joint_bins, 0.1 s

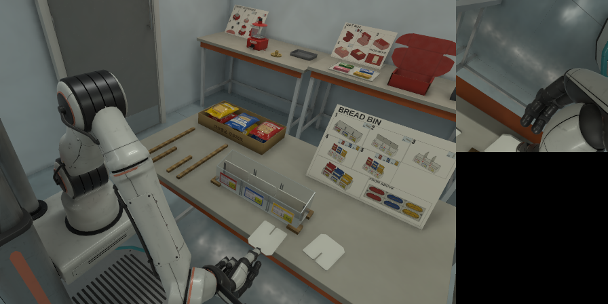R joints 97 27 118 40 70 22, 249 -489 2, 100 -3 -8, -8 1 -100, 24, tips 21 44 177, 34 89 178, 9 89 178, -14 57 94, -30 56 85. Torso joints 387. Base. Camera -212 -675 723, 67 45 -59, 60 -80 7

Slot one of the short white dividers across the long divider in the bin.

124 127 130 132 125 129 45 128 128 128 128 128 128 128 128 128 128 128 128 128 128 128 128 128 128 128
